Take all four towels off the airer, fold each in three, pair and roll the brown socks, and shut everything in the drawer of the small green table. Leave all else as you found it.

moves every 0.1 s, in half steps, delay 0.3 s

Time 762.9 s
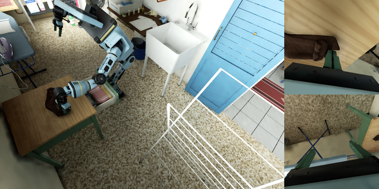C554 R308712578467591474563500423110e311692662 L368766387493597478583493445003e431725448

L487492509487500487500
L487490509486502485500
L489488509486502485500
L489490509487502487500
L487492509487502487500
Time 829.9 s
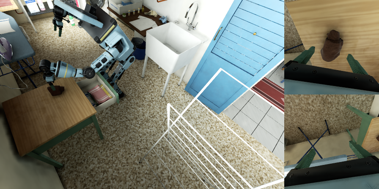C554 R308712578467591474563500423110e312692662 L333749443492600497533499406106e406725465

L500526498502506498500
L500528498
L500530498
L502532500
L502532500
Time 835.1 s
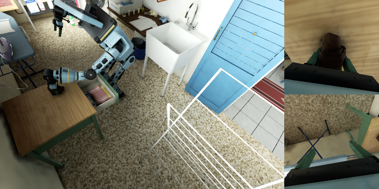C554 R308712578467591474563500423110e312692662 L333770442495600499528500404062e407731468

hold
L500500500500500500497
hold
L500500500500500500497
hold
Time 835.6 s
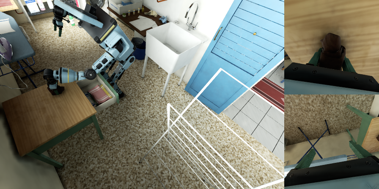C554 R308712578467591474563500423110e312692662 L333770442495600499528500404056e407731468

L500500500500500500497
hold
L500500500500500500497
hold
L500502500500500500497
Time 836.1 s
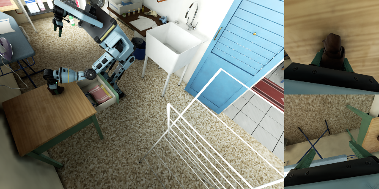C554 R308712578467591474563500423110e312692662 L333770442495600499528500404048e407731468

hold
L500502502500500500497
hold
L500500500500500500497
hold
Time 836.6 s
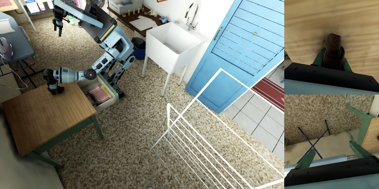C554 R308712578467591474563500423110e312692662 L333770442495600498528500404042e408731468

L500500500500500500497
hold
L500502500500500500497
hold
L500502500500500500497
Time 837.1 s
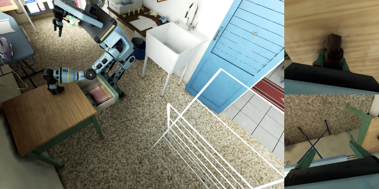C554 R308712578467591474563500423110e312692662 L333770442495600498528500404035e408732468

hold
L500502500500500500497
hold
L500502500500500500497
hold
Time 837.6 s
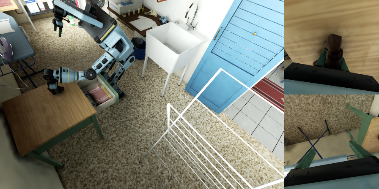C554 R308712578467591474563500423110e312692662 L333770442495600498528500404030e408732468

hold
hold
L502480502502498500500
L504460504504494498500
L504448504504492498497
L507450509504492500496
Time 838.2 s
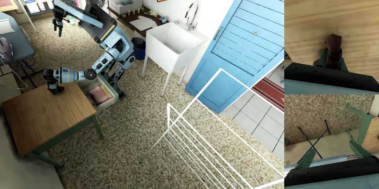C554 R308712578467591474563500423110e312692662 L333770443495600498528500404026e408732468

L520464520504492498508
L533482531504490498497e525518487
L540490538506490497500e543510467
L542490540506490495500e548498457
L542490540508488495500e546494459
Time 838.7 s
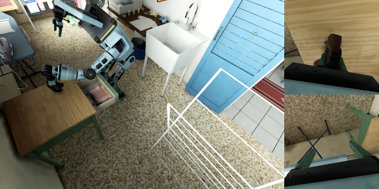C554 R308712578467591473563500423110e312692662 L336759445497600501534502406024e408730466

L542490540508488495500e543492465
L542490540508488497500e539492470
L541490542508490497500e536494474
L541492542508490495500e532496479
L540492540508488495500e530496481
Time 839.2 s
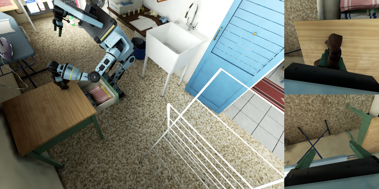C554 R308712578467591473563500423110e312692662 L347756456500600506544505410021e419731457

L540498536508490497500e532496483
L538504534506494497500e534496482
L538508534506494497500e532494483
L538510534506494497500e532494483
L538508532506496497500e532492483
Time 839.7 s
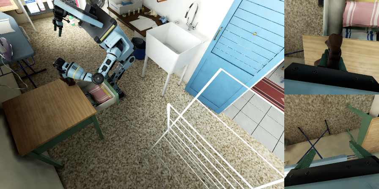C554 R308712578467591473563500423110e312692662 L358754466501599511552509415021e429730451

L536508534504496498500e531488485
L536508534504494498500e531486485
L538508532506494497500e531486485
L538510532506494499500e531486485
L536508532506496499500e529484487
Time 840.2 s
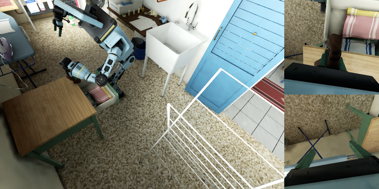C554 R308712578467591473563500423110e312692662 L369757476503599515556511418021e437728447

L536508534506496497500e525494491
L536512532504494498500
L531526529504496498500
L524540522
L522548520504500498500
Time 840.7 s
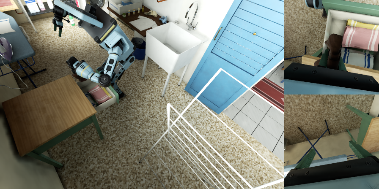C554 R308712578467591473563500423110e312692662 L379759485504598520560514421021e445724443

L522550518
L522548518502498500500
L522548518502498500500
L522548520
L522546518502500500500
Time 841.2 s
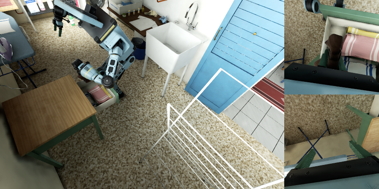C554 R308712578467591473563500423110e312692662 L386770491505597522562515423021e451730444

L513528511
L504510504502498500500
L500500500
hold
hold
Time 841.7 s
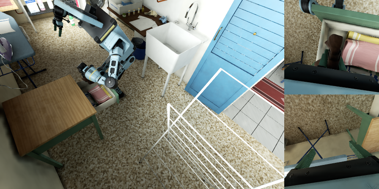C554 R308712578467591474563500423110e312692662 L391781495505597524562516423021e457735447

hold
hold
L498498500
hold
hold
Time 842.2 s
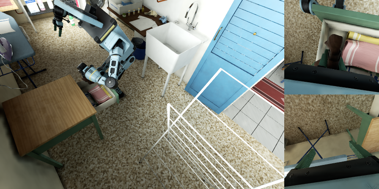C554 R308712578467591474563500423110e312692662 L391781495505597525563516424021e457735447

hold
hold
hold
hold
hold
